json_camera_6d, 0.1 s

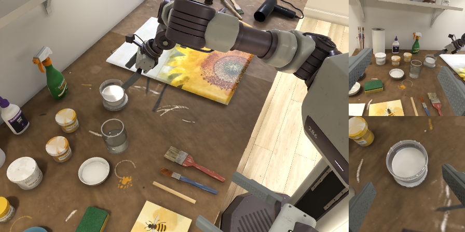R -173 -151 1018, -65 48 59, 1 -77 64, 104. L 84 147 480, -77 -44 46, 64 -50 59, 104. Camera 832, -1 -63 -77
{"right": {"position": [-0.173, -0.151, 1.018], "rotation": [-0.756, -0.420, -0.502, 0.006, -0.771, 0.637], "gripper": 0.104}, "left": {"position": [0.084, 0.147, 0.480], "rotation": [0.031, -0.746, -0.665, 0.636, -0.499, 0.589], "gripper": 0.104}}

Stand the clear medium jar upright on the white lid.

{"right": {"position": [-0.168, -0.154, 1.014], "rotation": [-0.757, -0.420, -0.500, 0.005, -0.769, 0.639], "gripper": 0.104}, "left": {"position": [0.084, 0.147, 0.480], "rotation": [0.031, -0.746, -0.665, 0.636, -0.499, 0.589], "gripper": 0.104}}
